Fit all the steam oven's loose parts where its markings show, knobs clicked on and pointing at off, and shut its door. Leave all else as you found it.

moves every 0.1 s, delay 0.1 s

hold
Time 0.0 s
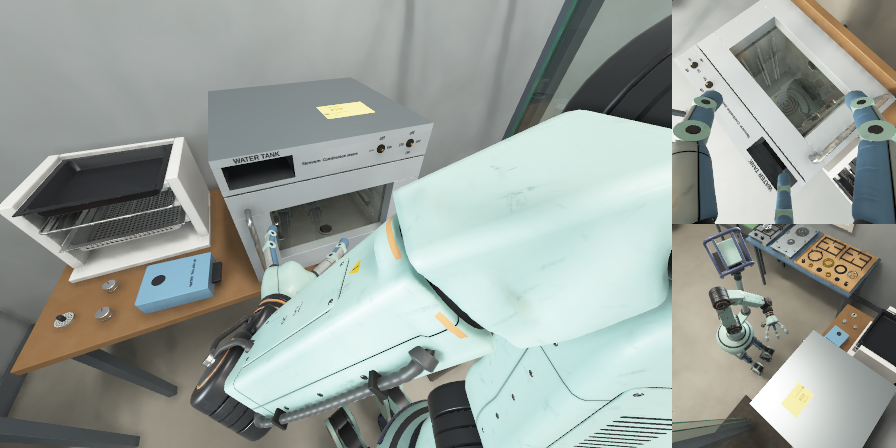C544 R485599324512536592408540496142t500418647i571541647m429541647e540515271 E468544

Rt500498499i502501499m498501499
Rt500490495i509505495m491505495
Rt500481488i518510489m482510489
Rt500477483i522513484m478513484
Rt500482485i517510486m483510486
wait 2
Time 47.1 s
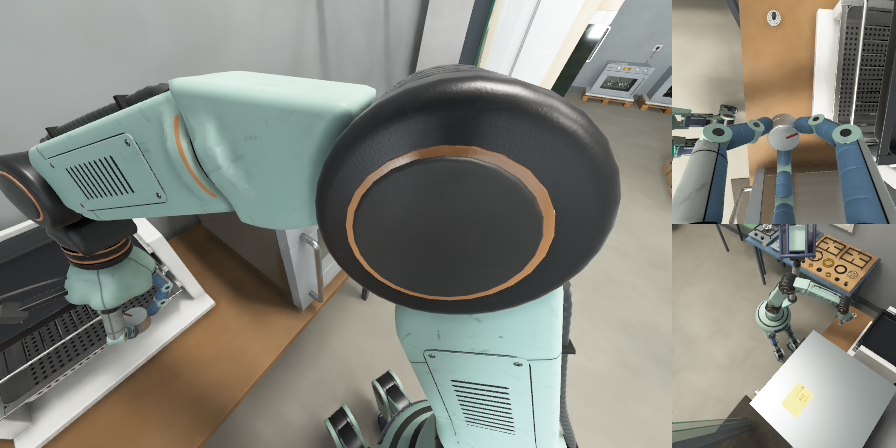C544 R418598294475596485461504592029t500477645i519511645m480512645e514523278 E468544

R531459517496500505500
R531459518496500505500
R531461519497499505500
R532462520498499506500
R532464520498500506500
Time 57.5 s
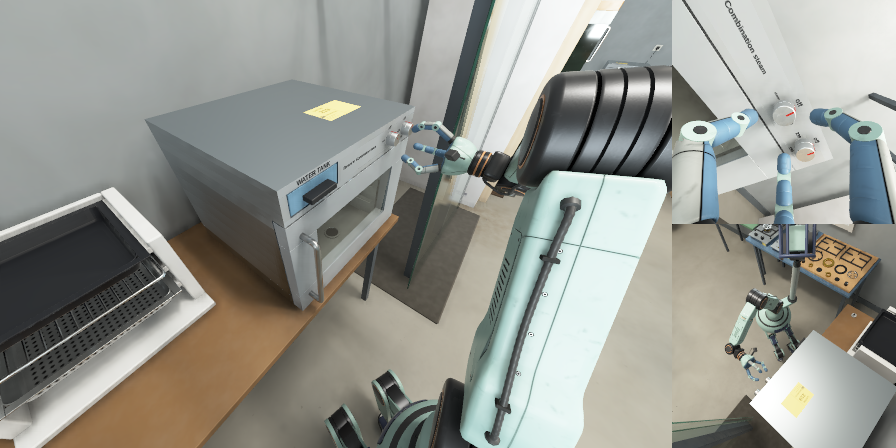C544 R553576401421501562551445566066t500459647i536520646m464521647e559527303 E468544

R509500471t500501500i499500500m501500500
R510500467t500509498i489494497m512494497
R509500472t500502500i498499500m503499500
R506500480t500509498i489493497m512493497
R503500490t500497501i503502502m497502501
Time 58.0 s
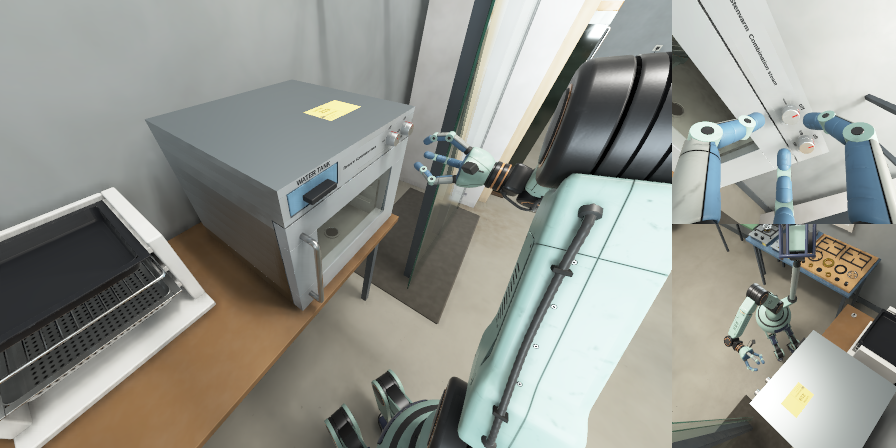C544 R558576387422501562551445566047t500468646i527516645m473516645e559524296 E468544

R501500496
hold
hold
hold
B498498500
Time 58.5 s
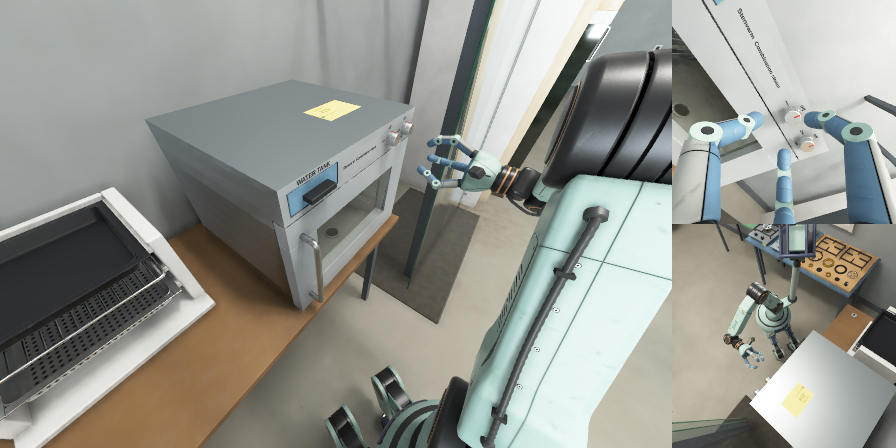C544 R559576384421501562551445566053t500465647i530518647m470518646e559523295 E468544

B494494501
B490490502
B487487503
B483483504
B480479506
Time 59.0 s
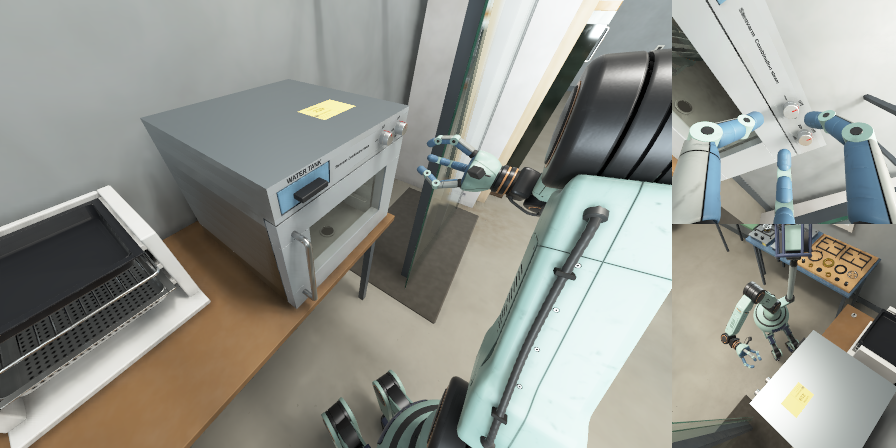C544 R559576384421501562551445566053t500465647i530518647m470518646e559523295 E468544

B477476506
B475473507
B472471507
B469468508
B467466509
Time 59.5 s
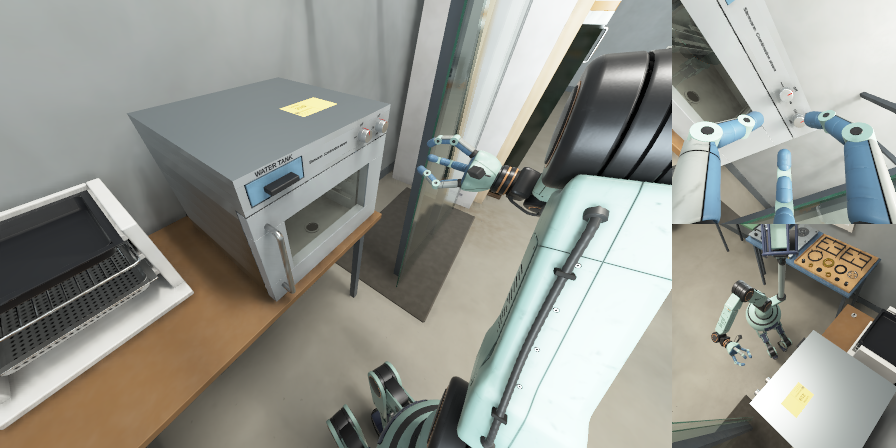C544 R559576384422501562551445566053t500465647i530518647m470518646e557523296 E468544

B466465509
B465464509
B464462510
B463461510
B464462509
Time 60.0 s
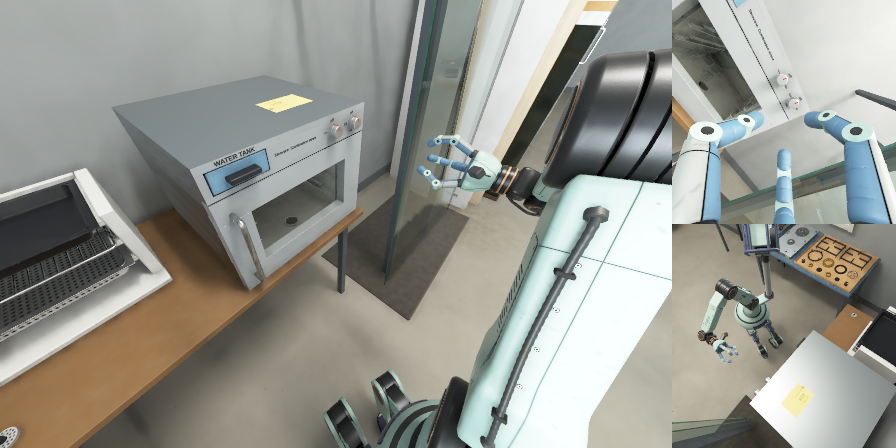C544 R558576384422501562551445566053t500465647i530518647m470518646e558523295 E468544

B464463509
B465464510
B466465509
B468466508
B469468508
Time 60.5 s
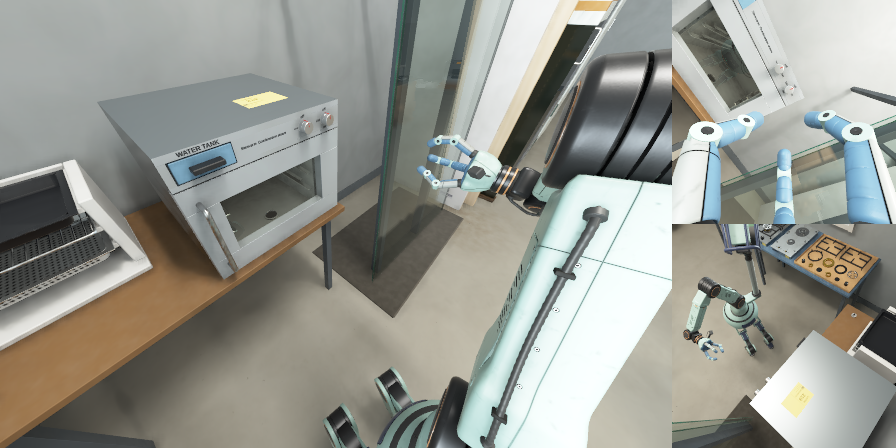C544 R559576384421501562551445566053t500465647i530518647m470518646e556523296 E468544

B471470508
B474473507
B477476506
B480479505
B483482505
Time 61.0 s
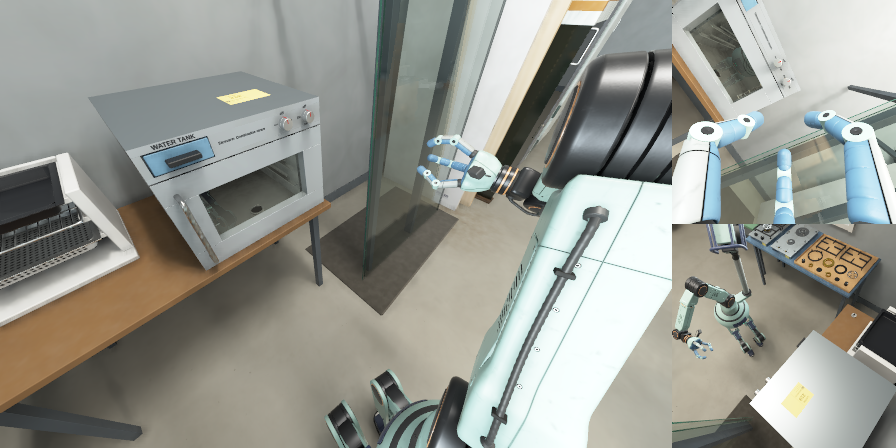C544 R558576384421501562551445566053t500465647i530518647m470518646e557523296 E468544

B487486504
B490490503
B494494501
hold
hold
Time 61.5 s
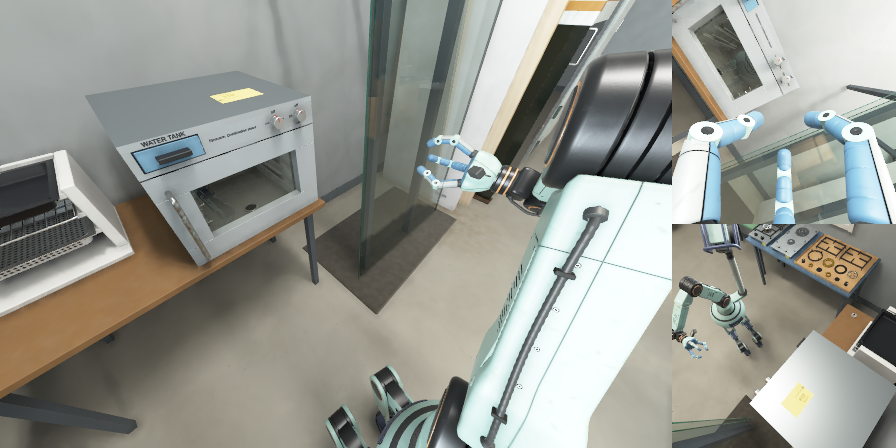C544 R558576384421501562551445566053t500465647i530518647m470518646e558523295 E468544

hold
R500498500
R501492500e501492499
R500483500e502483499
R500477500e501478498
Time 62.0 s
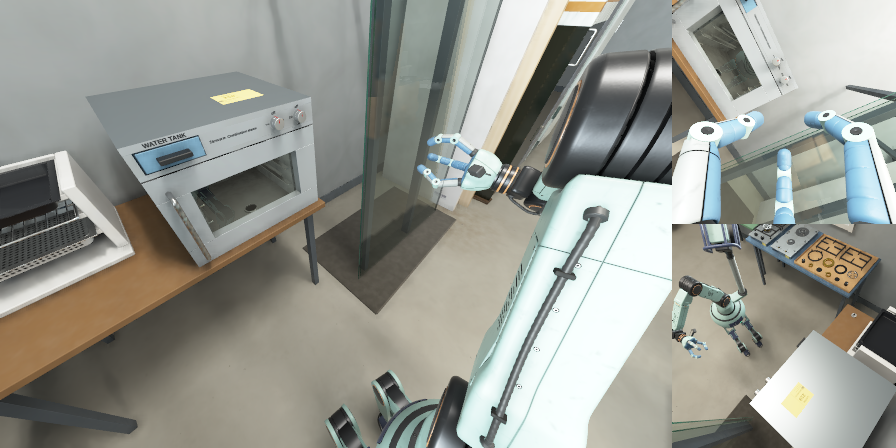C544 R558576384421501562551445566053t500465647i530518647m470518646e558524295 E468544

R500475500e500479496
R500477500e500480498
R500479500e501480499
R500480501e501480500
R500481501e501480500
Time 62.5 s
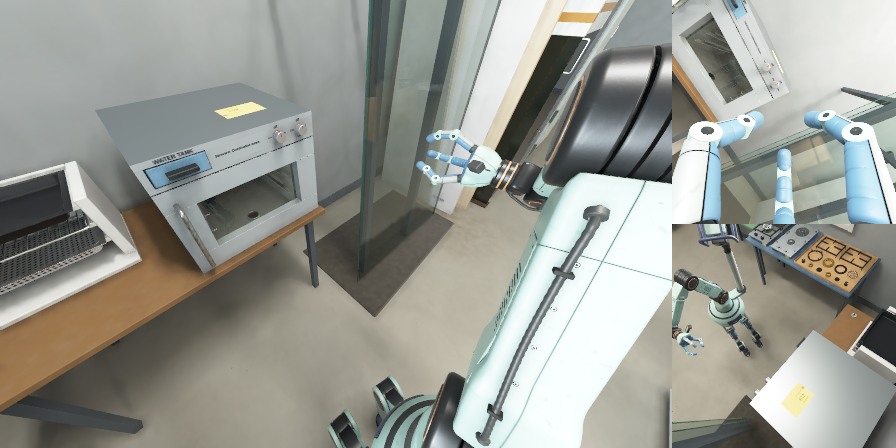C544 R558574385421501562551445566053t500465647i530518647m470518646e558522295 E468544

R500485500e503481502
Re503487503
hold
hold
hold
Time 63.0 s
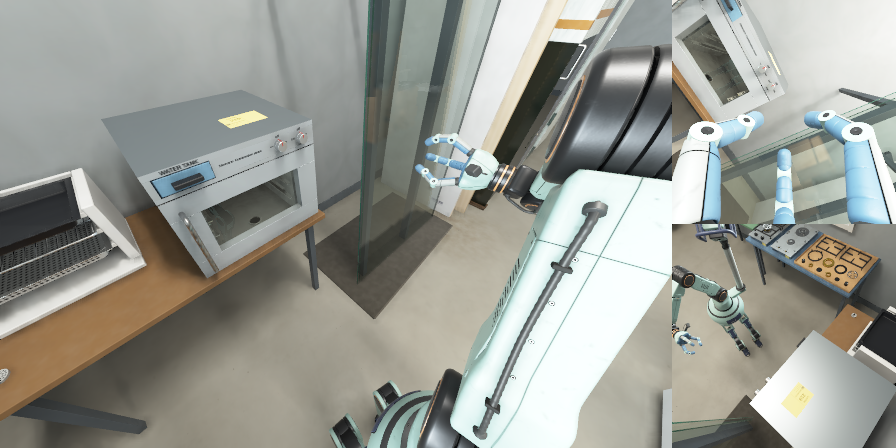C544 R558576385421501562551445566053t500465647i530518647m470518646e559523296 E468544

hold
R491499504497501497500
R481499507494503495500
R470499509491504492500
R463500511489505490500
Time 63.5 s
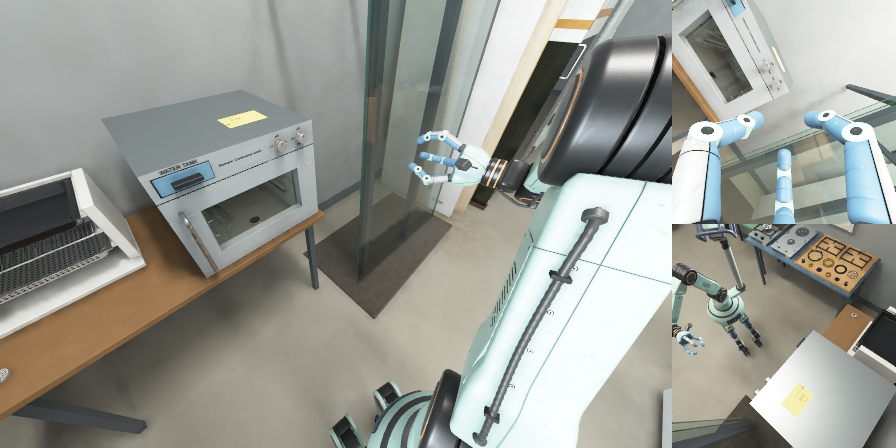C544 R552576387423509564550446568053t500465647i530518647m470518646e555521293 E468544

R459502509487504490500
R457505506485502490500
R457507504484501491500
R457508502484501491500
R456509500484501491500
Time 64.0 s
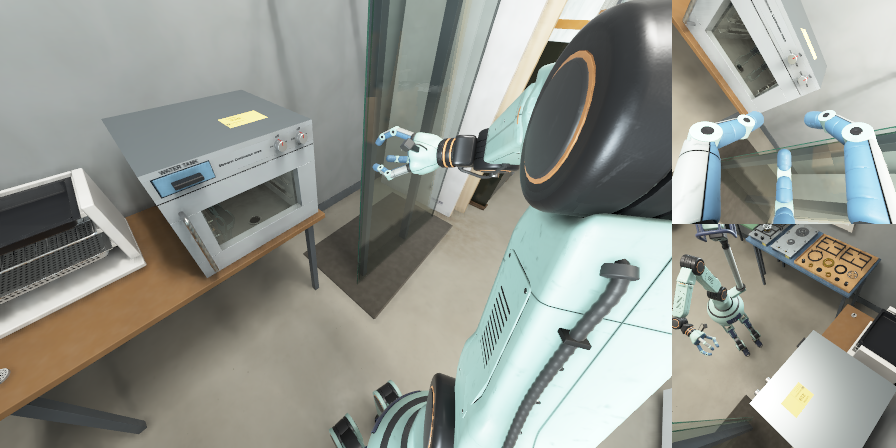C544 R527580391432542559544459580053t500465647i530518647m470518646e542516280 E468544

R454510499484501491500
R451510499485501490500
R450511499486502490500
R449511499488503491500
R450512499490504493500
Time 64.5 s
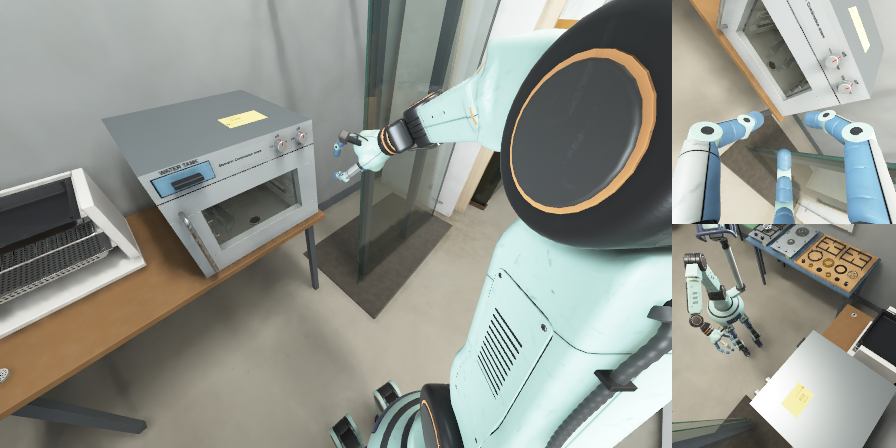C544 R500587390443568546540474588053t500465647i530518647m470518646e538516278 E468544

R449513498492504494500
R450513498494505495500
R450514496495505497500
R450515494496504498500
R452517492497504500500
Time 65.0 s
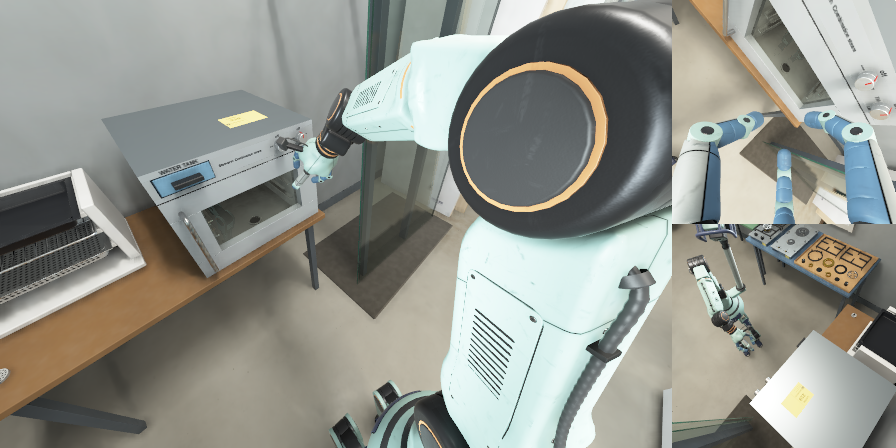C544 R472595388454578542546480587053t500465647i530518647m470518646e533519285 E468544

R452519491498504502500
R453521489499504503500
R455522488499504504500
R456524486499504505500
R457526485499504506500
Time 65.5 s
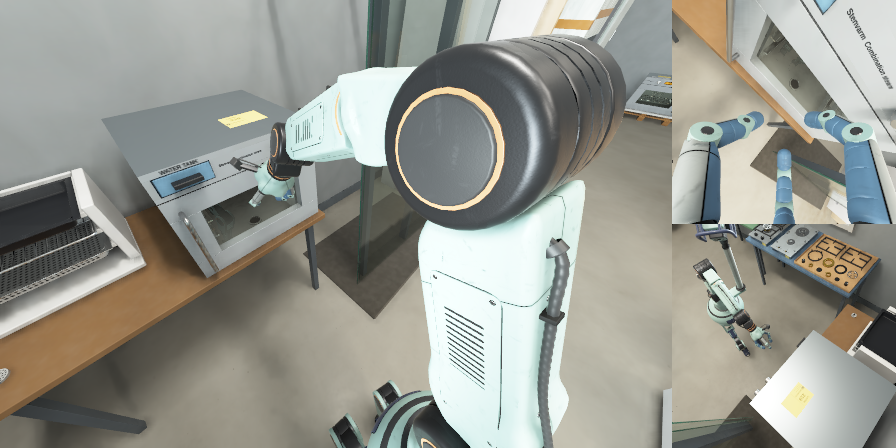C544 R446607382453576544553485583053t500465647i530518647m470518646e524523291 E468544

R459529485499503507500
R460530485500503508500
R461530486501504509500
R461532485501504509500
R462534486502504510500
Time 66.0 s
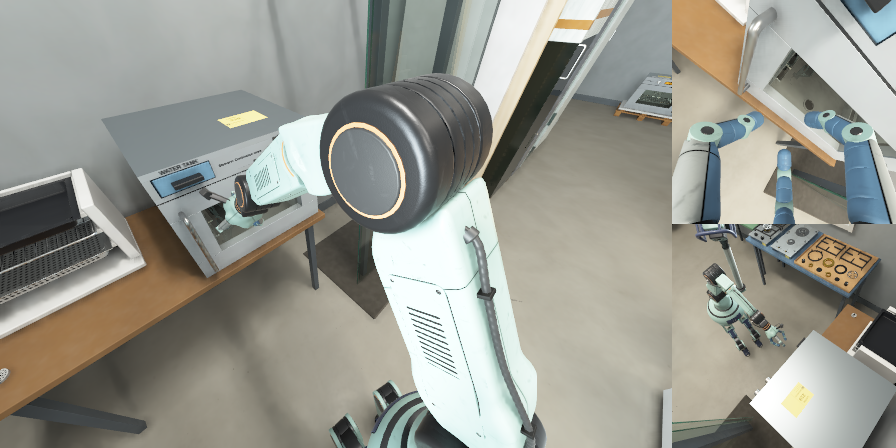C544 R424623374445569547561493579053t500465647i530518647m470518646e511529296 E468544

R461534487504504511500
R463531487505503511500
R467528488506502511500
R473523491505501510500
R481516493504501507500
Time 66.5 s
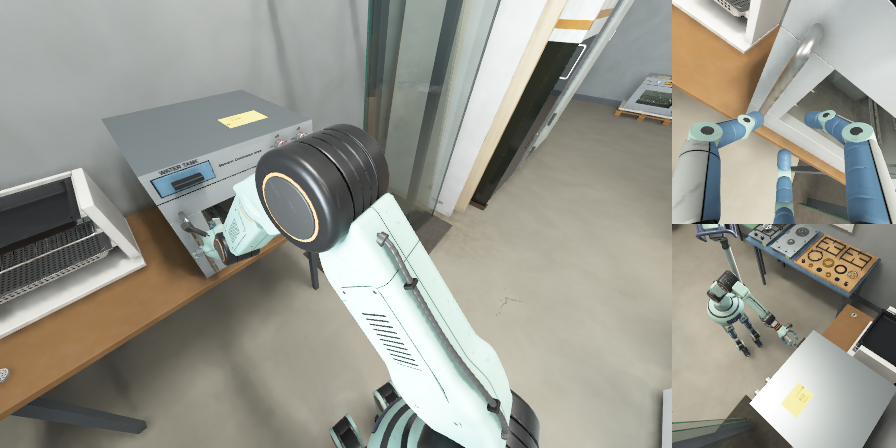C544 R406639368436553556566499575053t500465647i530518647m470518646e496542301 E468544

R491508496
R498502499
hold
hold
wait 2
R494505506t500505500i495497500m504497500
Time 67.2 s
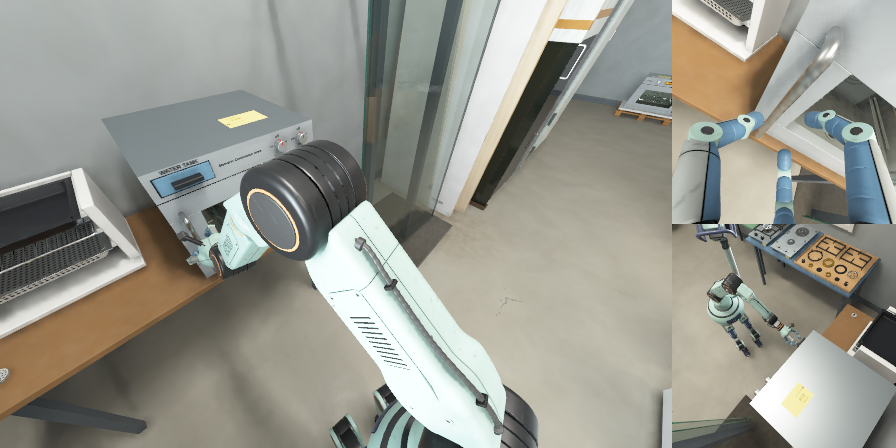C544 R403641366435550557566500575053t500465647i530518647m470518646e493544301 E468544

R487510511
R484513513t500505500i495497500
R484513513500500501500t500505500i495497499m504498500
R485512512t500505500i495497499m504498500
R485512512t500505500i495497500m504498500
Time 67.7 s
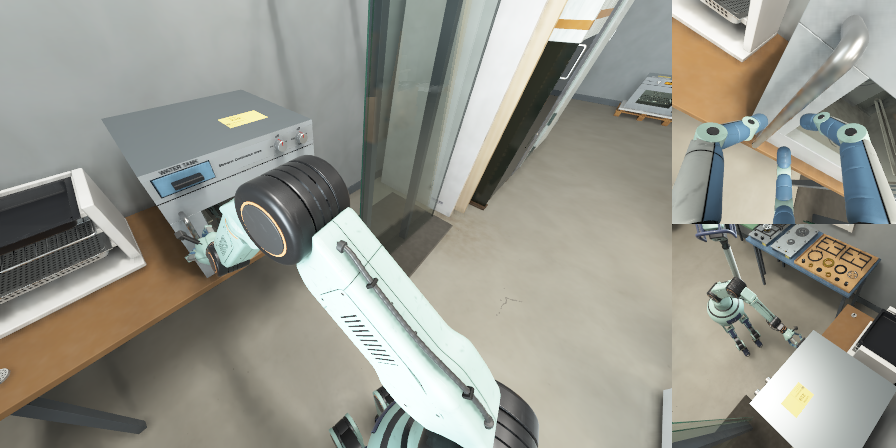C544 R396647372435550557566500575041t500472647i524514647m475515646e487553305 E468544

R487510511t500505500i496497500m504498500
R490508509t500505500i496498500m504498500
R494505504t500505500i496497500m504498500
Rt500505500i496497500m504498500
Rt500505500i496497500m504497500
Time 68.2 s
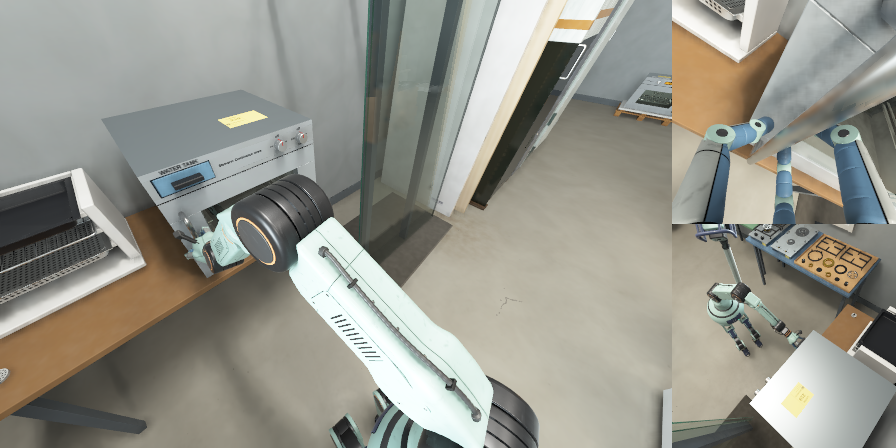C544 R390651377435550557566500575027t500480647i518510647m480512646e484559307 E468544

Rt500505500i496498500m504497500
Rt500505500i496498500m504497500
Rt500505500i496498500m504498500
Rt500505500i496497500m504498500
Rt500505500i495497500m504498500
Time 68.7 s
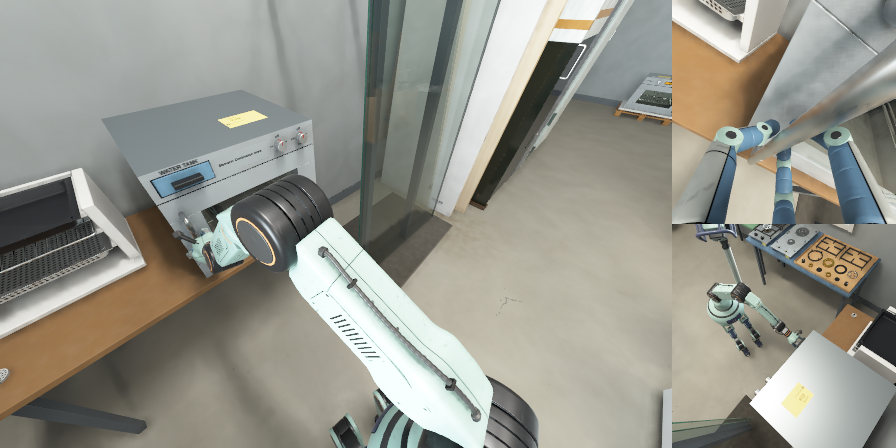C544 R390651377435550557566500575014t500487647i513507647m485508647e484559307 E468544

R499500499t500505500i495497500m504498500
Rt500499500i495498500m504497500
Rt500499500i495497500m505497500
Ri496498500m505496500
Rm506496499
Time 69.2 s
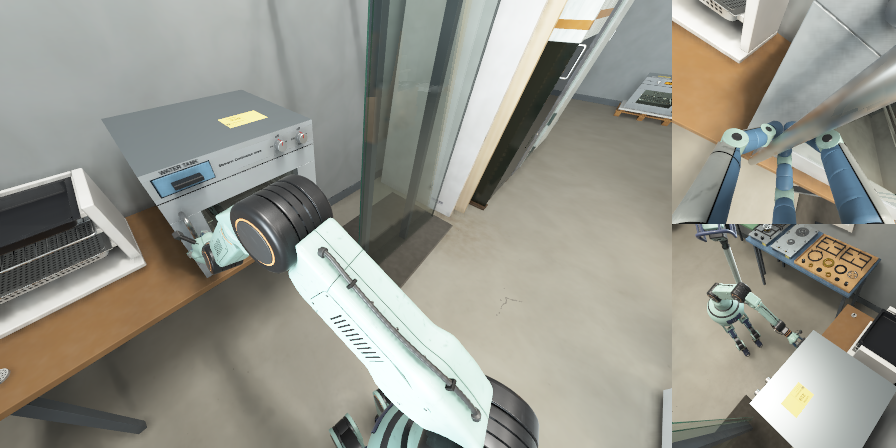C544 R390651376435550557566500575003t500489647i506503647m491506648e484559307 E468544

Rt500502499i498499498m503497498
R499500499t500516491i480489485m520488485
R500500499t500525484i470483474m529482474
R503500496500499500500t500521487i473485478m526484478
R506499493t500523485i470483473m529482474
R509499492500498500500t500526482i467481468m532480469
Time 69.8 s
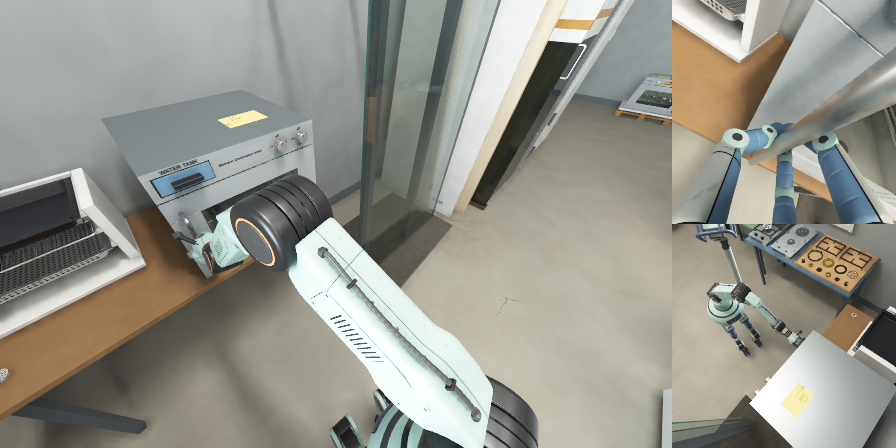C544 R391651376434550557566500576000t500493645i504502646m494505646e484558307 E468544

R511499490t500530478i464480462m535478463
R513499489499498500500t500532474i461478455m538477457
R513499488499498500500t500535470i459477449m540475451
R513499489500498500500
R514499489500498500500t500534471
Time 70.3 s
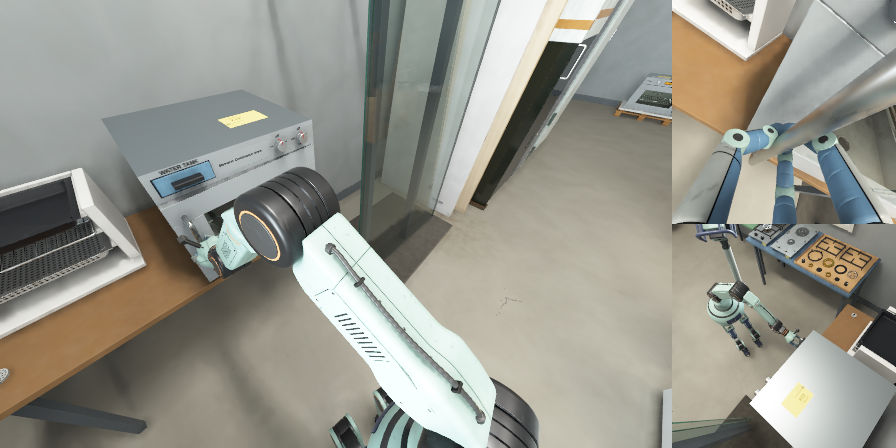C544 R396652371433550554563500578000t500494645i504502646m495505645e487554306 E468544

R515499488500497500500
R516499488500497500500m539476452
R517499487500497500500
R520499486499496500500
R523499485499496500500
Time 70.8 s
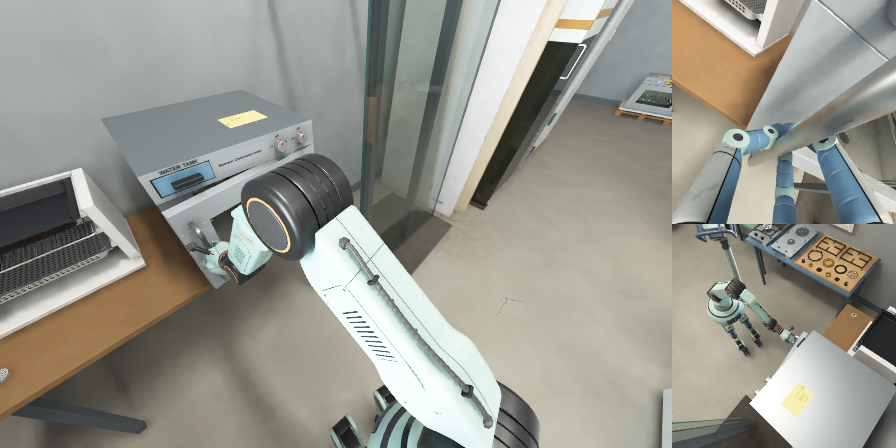C544 R404651366430550551559500581000t500494645i504502646m496504645e491549305 E468544

R525500484500496500500
R527500484500495500500
R530500483500494500500
R534500483500493500500
R539500482499491499500
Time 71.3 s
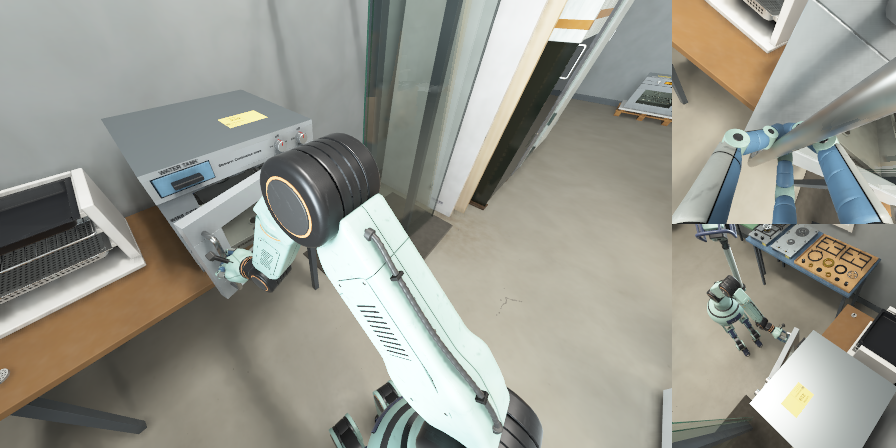C544 R420651356425549544550500587000t500494644i504502646m496504645e500542305 E468544

R543500482499490499500
R545500483500489500500
R549500484500488500500
R553500485499487500500
R555501488499487500500
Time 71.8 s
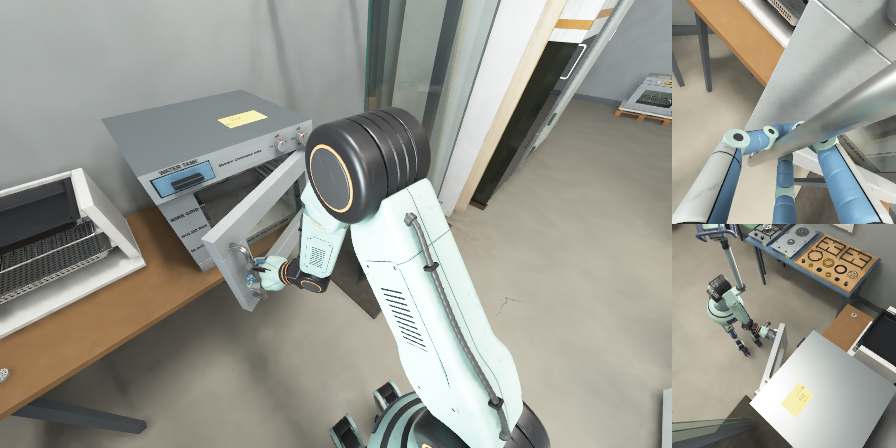C544 R442651348418550530534499594000t500494644i504502646m496504645e510537308 E468544

R554501490500488500500
R555501493500488499500
R555501495500488499500
R555500498500489500500
R555500501499490500500
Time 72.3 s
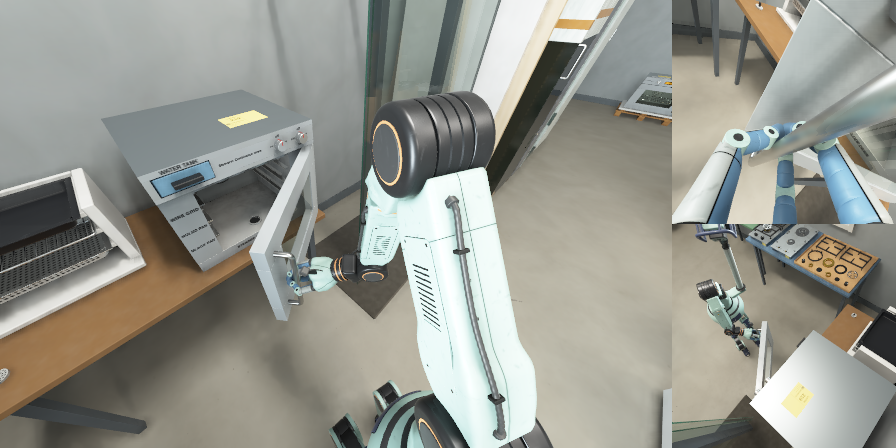C544 R472651343414550510511499599000t500495644i504502646m496505645e528535314 E468544

R556501504
R555501506
R555501508500500499500
R554501511
R554500514
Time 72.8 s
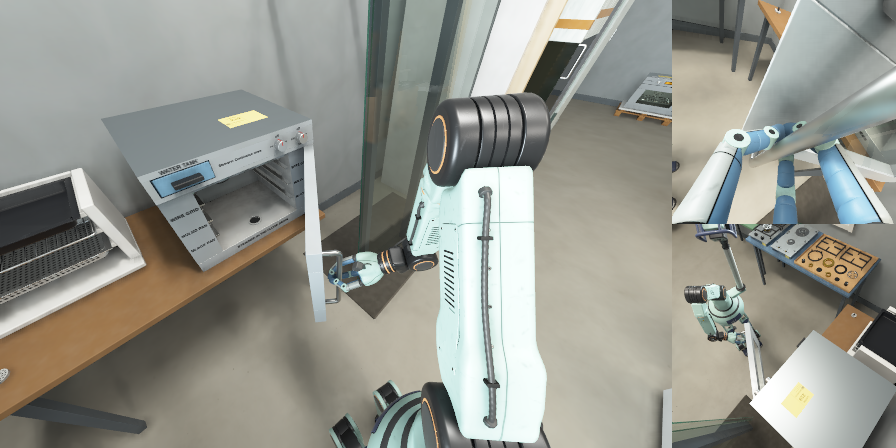C544 R501651346413550502502500600000t500495644i505502646m496506645e545537319 E468544

R553500516
R553501519
R552501521
R552500524500502499500i458476448
R551500526500504499500t500532473
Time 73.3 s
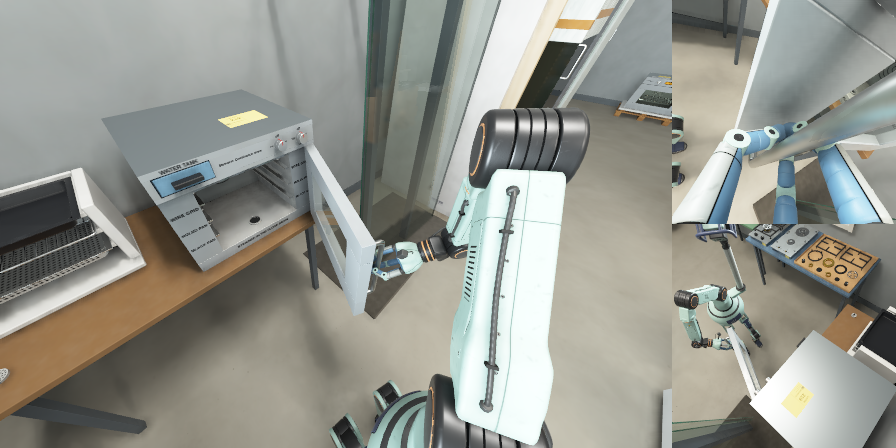C544 R530651356413550501501500600000t500495644i505502646m497506645e562542323 E468544

R550500528500505500500
R548500529500506500500t500527477i461478457m534476460
R547500532500507499500t500522483i466481466m529478469
R546500534500507499500t500517487i472485475m523482477
R543500535501506499500t500527477i462479456m533476459
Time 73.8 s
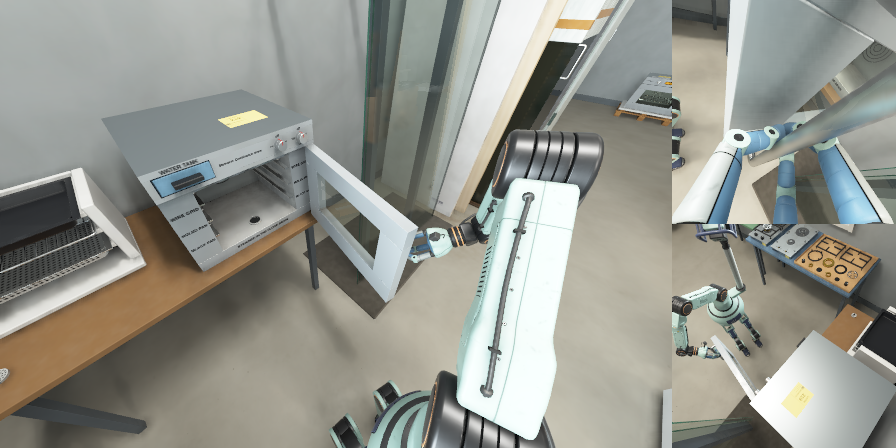C544 R557651374414550508510501600000t500495644i505503646m497507645e578553327 E468544

R540500536501506500500t500531472i458477447m537474451
R534499532501506500500i458477449
R529499528501506499500t500531473m536474452
R522499521500505499500t500498501i492496496m503493497
R517499516t500512492i474486479m520483482
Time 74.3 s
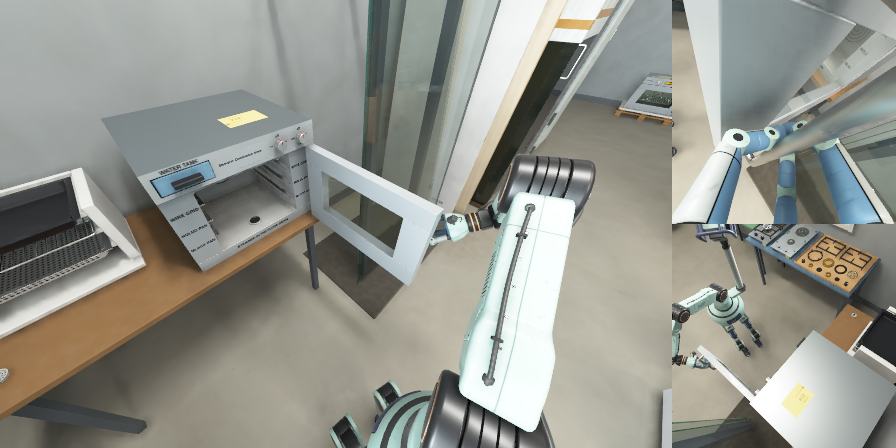C544 R573651391415550515518500598000t500496643i505502646m497507645e586563331 E468544

R511499509501503500500t500526479i461479457m534475461
R505499504501502500500t500533472i458478448m538474452
hold
Rt500531474
Rt500524482i463483464m528479469
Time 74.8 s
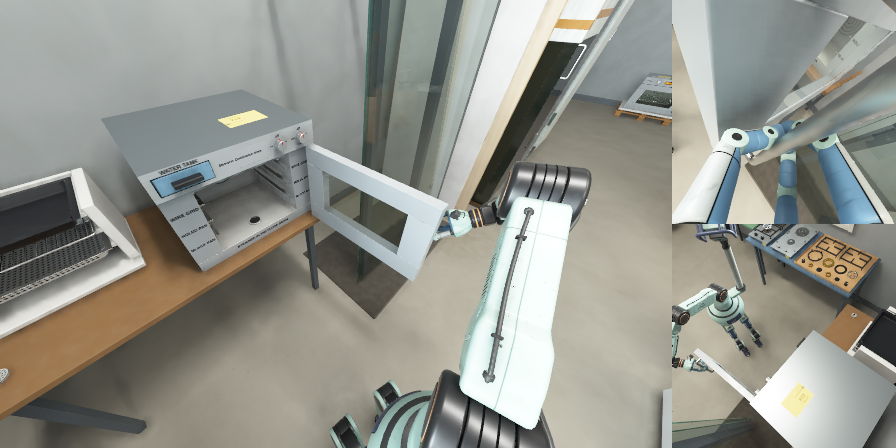C544 R576651394415550517520501598000t500495643i507499646m502507643e587565331 E468544

R504499501t500509495i485493491m510491492
R504498501t500499500i500501500m498500501
R504498500t500497500i502502500m495500501
R505497500t500495499i503502499m494501500
R510495501t500482501i516512498m482507501
R517491500t500470501i525518497m471512501
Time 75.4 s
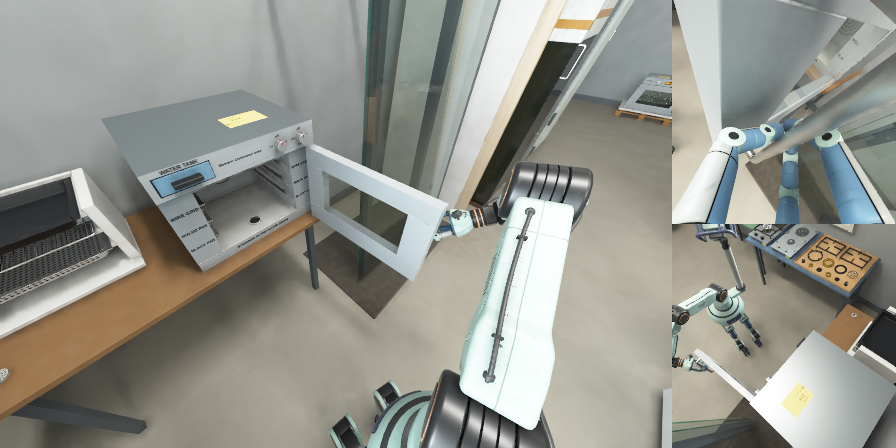C544 R577651394415550517520501598005t500490644i510502647m498511644e587565331 E468544

R525486498t500469501i524517498m469512500
R531481498t500487501i516511499m479504501
R534476497501502500500t500501501i502502501m493498501
R534469496503504499500t500507501i496498502m501496501
R527459500506508497500m504497501
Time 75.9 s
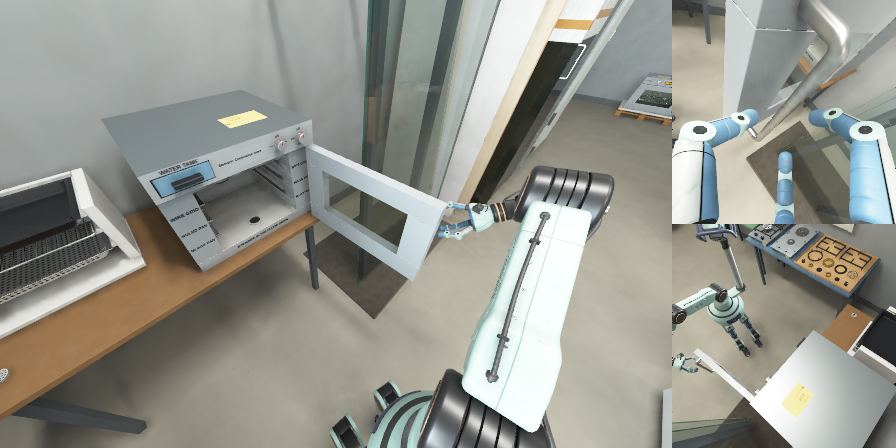C544 R591642393415550518521500598062t500461646i535520645m467520646e593565327 E468544

R516453505507511497500
R504450509509513496500
R494450511510513496500
R485451512509512496500
R476454513509511497500
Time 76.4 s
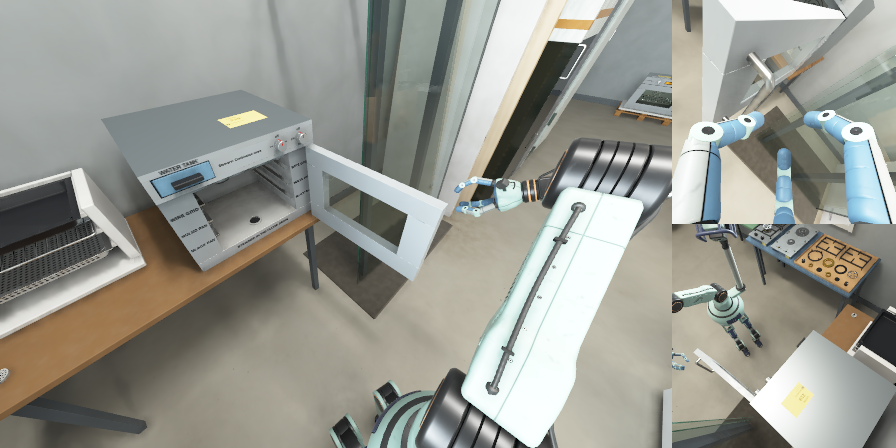C544 R597614397426551545542482589052t500466647i530517647m471517647e584543314 E468544

R468460513508510498500
R461464512507509498500
R457470509506508498500
R453474508506507499500
R450480505504506500500
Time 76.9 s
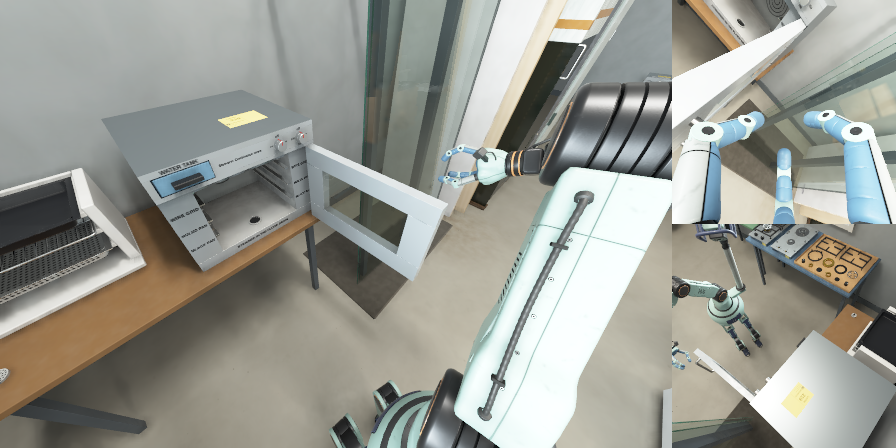C544 R580595404437547562555470578052t500466647i530517647m471517647e568529305 E468544

R449485502502505500500
R447489500502504500500
R446494497501503500500
R446499494499503501500
R447503491498502501500
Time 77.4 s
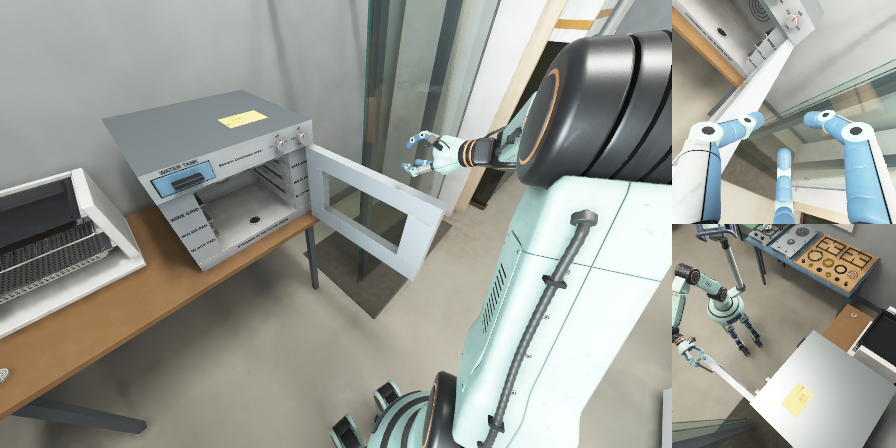C544 R552588405444544570562466571052t500466647i530517647m471517647e550520293 E468544

R448506488497501500500
R448509486496501500500
R450512485496501500500
R452514483495501500500
R453516481494500499500
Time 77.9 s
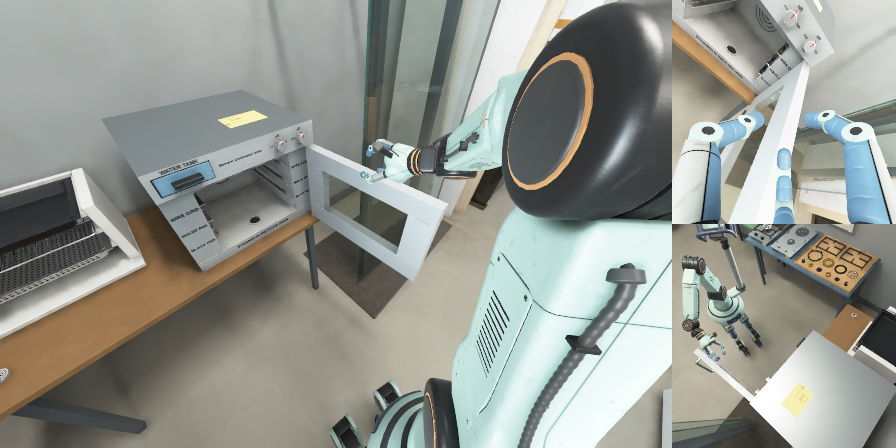C544 R520593397446548569565471571052t500466647i530517647m471517647e540516280 E468544

R454518479494499498500
R456520478494499498500
R457521477493499498500
R458522477493499497500
R459523476493499496500
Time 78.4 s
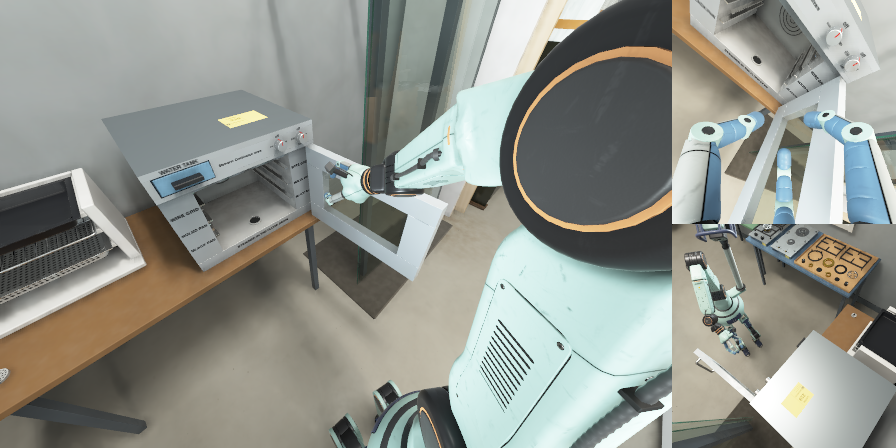C544 R498602386448557563564477574052t500466647i530517647m471517647e538516276 E468544

R459525475493498495500
R460524475494498495500
R459524475495498495500
R459524475495498494500
R458525475495498493500
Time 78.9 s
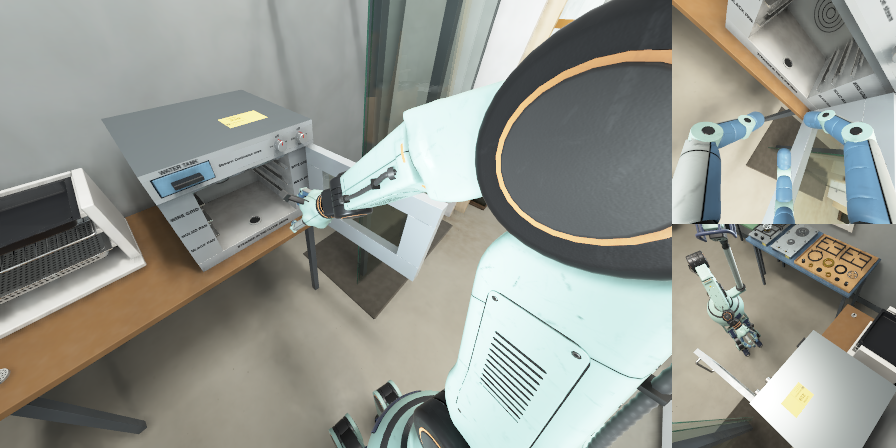C544 R473617370453570554559479578052t500466647i530517647m471517647e533517279 E468544

R458523476497498494500
R457523475498498494500
R457523476499498494500
R456522477500499494500
R455520478500499495500
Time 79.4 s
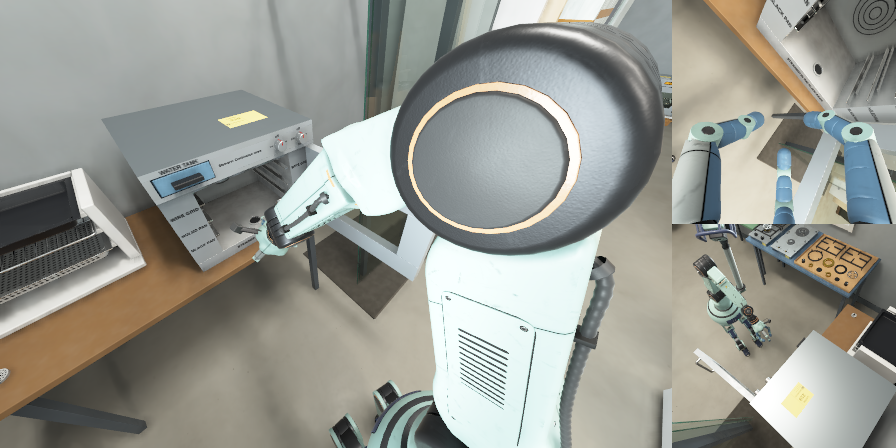C544 R452629358461578550554476580052t500466647i530517647m471517647e524520285 E468544

R455519477501499495500
R455519477502499496500
R455520477502500497500
R455520477502500497500
R455520476502500497500
